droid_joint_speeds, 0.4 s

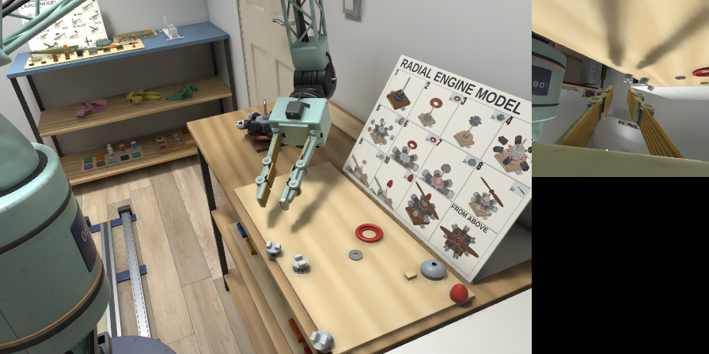R joints -9 61 110 -37 75 -4, 517 -116 883, -63 -69 -37, 73 -68 3, 36. Torso joints 166. Camera 292 -753 1353, 26 80 -53, 93 -36 -9

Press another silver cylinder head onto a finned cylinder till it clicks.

[0.09, 0.14, 0.03, -0.19, 0.02, 0.00, 0.80, 0.000]
